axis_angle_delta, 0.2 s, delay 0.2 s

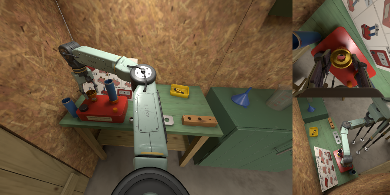R 696 384 944, 0 0 -100, 79 -62 0, 57. Base. Head 5 43. Camera 239 7 1354, 73 6 -68, 9 -100 0

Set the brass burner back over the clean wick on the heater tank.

position: 0.1 -0.2 -2.0; gripper: 4.7
